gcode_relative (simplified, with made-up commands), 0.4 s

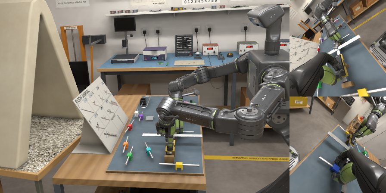R 442 32 39, 0 0 -100, -1 100 0, 32, tips 15 24 124, 24 70 126, 7 70 126, -10 40 66, -22 39 59. L 473 275 94, -1 0 -100, -18 98 0, 14, tips 15 -32 125, 24 -61 125, 6 -62 125, -11 -42 56, -22 -42 51. Base. Camera 378 1431 683, 15 -94 -31, -99 -14 -5

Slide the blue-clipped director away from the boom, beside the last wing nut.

T2 G91 G1 X-0.4 Y0.1 Z25.1 A0.0 B0.0 C0.0 S21.8
T2 M100 (thumb) 0.0 -1.0 -0.1
T2 M100 (index) 0.1 1.5 -0.1
T2 M100 (middle) 0.0 1.1 -0.1
T2 M100 (ring) 0.1 0.6 4.7
T2 M100 (little) -0.2 2.3 7.6
